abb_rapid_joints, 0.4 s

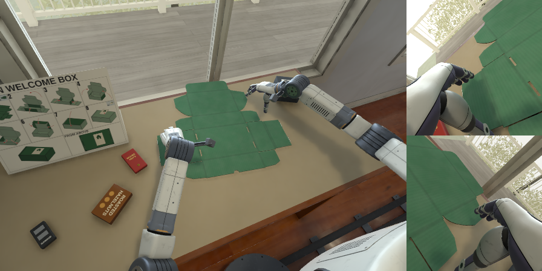R joints 56 29 -51 64 49 -50 8, 746 -210 59, 11 4 -99, 95 30 12, 96, tips 15 -12 123, 21 106 124, 4 106 125, -13 107 122, -28 104 102. L joints 31 33 -30 100 26 -69 26, 624 218 58, 12 -2 -99, -99 12 -12, 96, tips 15 12 123, 21 -106 124, 4 -106 125, -13 -107 122, -28 -104 102. Torso joints 670. Base. Camera 179 353 775, 52 -28 -80, -37 -92 9
T_ROB_R: MoveAbsJ [55.9,29.0,-50.7,64.2,49.3,-50.2,7.8], vmax, fine, tool0;
T_ROB_R: g_MoveTo 96.0;
T_ROB_R: Set_thumb [15.0,-12.1,123.1];
T_ROB_R: Set_index [21.1,105.7,124.2];
T_ROB_R: Set_middle [3.9,106.4,125.3];
T_ROB_R: Set_ring [-12.5,106.7,121.6];
T_ROB_R: Set_little [-28.1,104.4,102.2];
T_ROB_L: MoveAbsJ [30.8,32.9,-30.3,99.7,25.7,-69.2,26.3], vmax, fine, tool0;
T_ROB_L: g_MoveTo 96.0;
T_ROB_L: Set_thumb [15.0,12.0,123.1];
T_ROB_L: Set_index [21.1,-105.7,124.2];
T_ROB_L: Set_middle [4.0,-106.2,125.3];
T_ROB_L: Set_ring [-12.6,-106.9,121.5];
T_ROB_L: Set_little [-28.1,-104.4,102.2];
Set_torso [670.1];
Set_base [0.0,0.0,0.0];

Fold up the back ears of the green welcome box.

T_ROB_R: MoveAbsJ [55.1,28.6,-50.8,63.2,49.0,-48.8,7.3], vmax, fine, tool0;
T_ROB_R: Set_thumb [14.9,-12.0,123.1];
T_ROB_R: Set_index [21.1,105.6,124.3];
T_ROB_R: Set_ring [-12.6,106.7,121.6];
T_ROB_R: Set_little [-28.1,104.3,102.2];
T_ROB_L: MoveAbsJ [29.7,32.7,-30.4,99.0,24.9,-67.6,26.4], vmax, fine, tool0;
Set_base [-0.1,-0.1,0.0];
